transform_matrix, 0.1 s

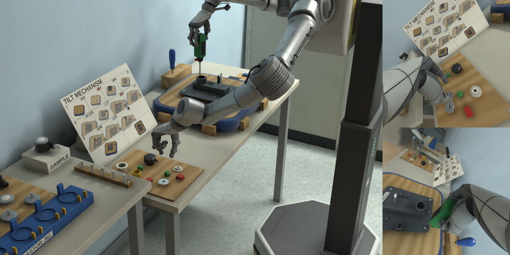R 672 -99 267, -2 3 -100, 34 94 2, 35, tips 15 25 133, 26 76 135, 7 77 135, -11 47 60. L 447 574 100, 0 0 -100, -100 -1 0, 15, tips 15 -29 134, 16 -72 135, 7 -47 80, -11 -43 71. Base. Camera -458 1999 1116, 43 -77 -48, -87 -49 0
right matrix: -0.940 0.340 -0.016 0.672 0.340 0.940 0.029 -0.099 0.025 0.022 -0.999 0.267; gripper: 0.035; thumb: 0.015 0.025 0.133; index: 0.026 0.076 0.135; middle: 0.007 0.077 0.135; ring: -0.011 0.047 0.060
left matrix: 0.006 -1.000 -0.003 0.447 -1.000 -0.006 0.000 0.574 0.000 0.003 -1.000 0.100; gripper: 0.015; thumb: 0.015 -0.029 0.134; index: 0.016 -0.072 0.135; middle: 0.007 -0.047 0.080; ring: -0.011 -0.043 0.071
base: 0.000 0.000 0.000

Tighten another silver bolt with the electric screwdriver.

right matrix: -0.940 0.340 -0.015 0.672 0.339 0.940 0.029 -0.099 0.024 0.022 -0.999 0.264; gripper: 0.020; thumb: 0.018 0.073 0.111; index: 0.023 0.050 0.126; middle: 0.006 0.053 0.125
left matrix: 0.006 -1.000 -0.002 0.447 -1.000 -0.006 0.000 0.574 0.000 0.002 -1.000 0.100; index: 0.017 -0.072 0.135; middle: 0.006 -0.047 0.080; ring: -0.011 -0.043 0.072
